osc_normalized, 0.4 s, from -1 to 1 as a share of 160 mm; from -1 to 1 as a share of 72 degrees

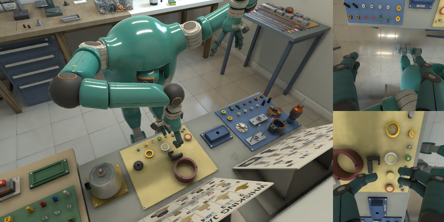R 449 -64 67, 0 -1 -100, -100 -9 0, 40, tips 0 -31 131, 12 26 130, -12 26 130. L 259 314 274, 0 0 -100, 0 -100 0, 126, tips 0 75 145, 12 -74 147, -12 -74 147. Base. Camera 849 -295 709, -61 32 -72, 46 89 1

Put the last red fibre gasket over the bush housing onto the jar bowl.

[-0.058, 0.466, -0.116, 0.002, -0.001, 0.003, 0.41, 0.000, 0.009, -0.001, 0.000, 0.000, 0.000, 0.000, 0.000, 0.000, 0.000, 0.000, 0.000, 0.000, 0.000, 0.000, -1.00, 0.000, 0.000, 0.000, 0.000, 0.000, 0.000, 0.000, 0.000, 0.000, 0.000, 0.000, 0.000]
